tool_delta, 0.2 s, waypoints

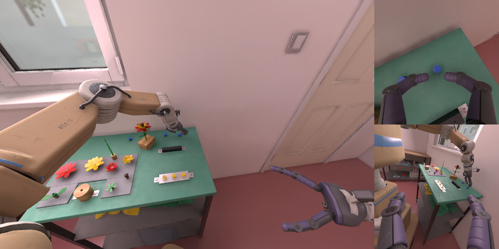R 260 362 161, -94 21 27, 23 -19 95, 126, tips 0 -74 146, 0 74 147. L -53 496 575, 14 87 48, 96 0 -28, 27, tips 0 22 131, 0 -22 131. Base. Camera 530, 0 60 80, 100 0 0

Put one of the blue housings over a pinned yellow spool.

R500500500500500500500 L500500511500500500501t500501500i500500500 B500500500
